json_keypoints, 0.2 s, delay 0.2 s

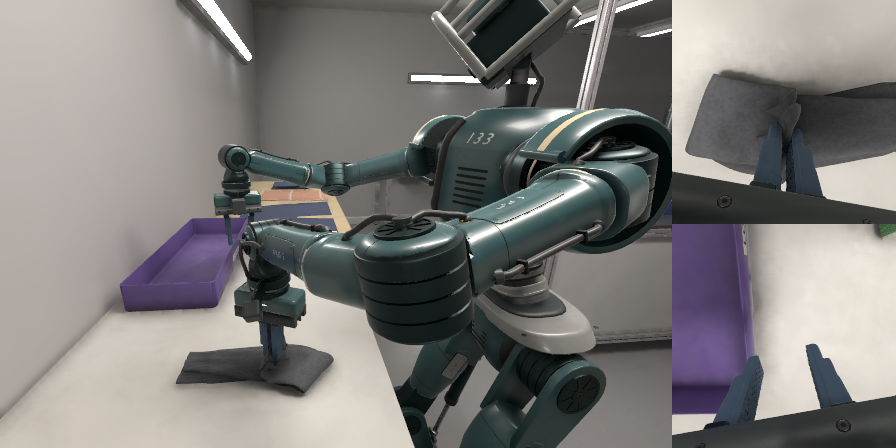R 572 -239 983, -1 0 -100, -98 -22 1, 42. L 472 95 890, 0 0 -100, 91 -42 0, 6. Base. Camera 422 587 1276, -11 -95 -30, -99 11 1
{"right": {"points": [573.5, -238.2, 1102.6, 602.8, -231.8, 982.2, 541.9, -245.5, 982.9]}, "left": {"points": [471.9, 95.1, 1010.1, 483.6, 90.0, 890.1, 459.7, 100.9, 890.2]}, "base": [0.0, 0.0, 0.000]}

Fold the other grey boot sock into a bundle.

{"right": {"points": [573.4, -238.3, 1102.5, 602.7, -231.8, 982.2, 541.8, -245.6, 982.8]}, "left": {"points": [475.0, 94.1, 1007.7, 506.8, 80.2, 887.6, 442.5, 108.5, 887.8]}, "base": [-0.1, 0.1, 0.000]}
